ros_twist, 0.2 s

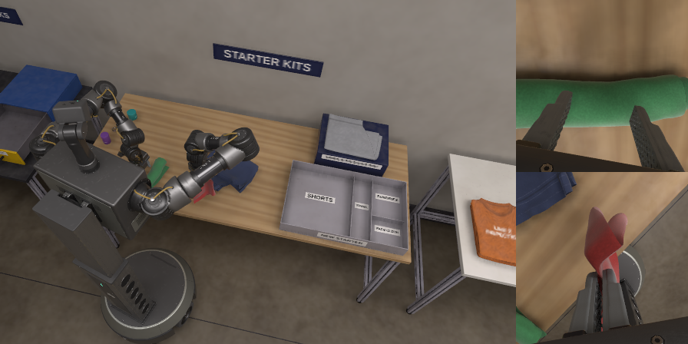R 381 -220 221, -1 -1 -100, -36 -93 1, 4. L 382 140 84, 17 0 -98, 98 -8 17, 60. Base. Camera -404 -833 1681, 54 23 -81, 44 -89 5

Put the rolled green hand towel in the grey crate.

right_twist: {linear: {x: 0.000, y: 0.000, z: 0.000}, angular: {x: 0.00, y: 0.00, z: 0.00}}
right_gripper: {position: 0.006}
left_twist: {linear: {x: -0.001, y: -0.011, z: -0.005}, angular: {x: 0.07, y: 0.10, z: -0.66}}
left_gripper: {position: 0.093}
cmd_vel: {linear: {x: 0.000, y: 0.000}, angular: {z: 0.00}}
